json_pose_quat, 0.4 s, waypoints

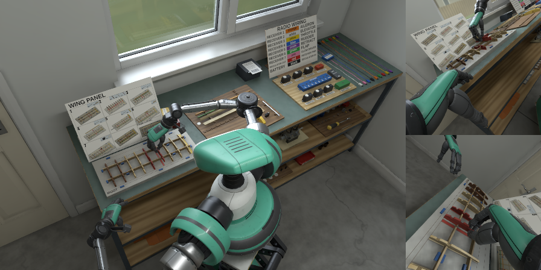R 515 -129 923, 2 7 -100, 45 89 7, 0, tips 15 39 125, 25 52 126, 6 53 126, -10 43 56, -22 42 51. L 423 205 873, -4 -36 -93, -62 74 -26, 96, tips 15 12 123, 21 -106 124, 4 -106 125, -13 -107 122, -28 -104 102. Base. Camera -156 567 2106, 34 -57 -75, -84 -55 4
{"right": {"position": [0.515, -0.129, 0.923], "rotation": [0.004, 0.230, 0.973, 0.036], "gripper": 0.000, "thumb": [0.015, 0.039, 0.125], "index": [0.025, 0.052, 0.126], "middle": [0.006, 0.053, 0.126], "ring": [-0.010, 0.043, 0.056], "little": [-0.022, 0.042, 0.051]}, "left": {"position": [0.423, 0.205, 0.873], "rotation": [0.077, 0.318, -0.931, 0.165], "gripper": 0.096, "thumb": [0.015, 0.012, 0.123], "index": [0.021, -0.106, 0.124], "middle": [0.004, -0.106, 0.125], "ring": [-0.013, -0.107, 0.122], "little": [-0.028, -0.104, 0.102]}, "base": [0.000, 0.000, 0.000]}

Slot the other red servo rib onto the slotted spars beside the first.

{"right": {"position": [0.516, -0.128, 0.921], "rotation": [0.009, 0.229, 0.973, 0.038], "thumb": [0.018, 0.057, 0.119], "index": [0.021, 0.043, 0.122], "middle": [0.005, 0.045, 0.121], "ring": [-0.010, 0.044, 0.056], "little": [-0.021, 0.042, 0.051]}}
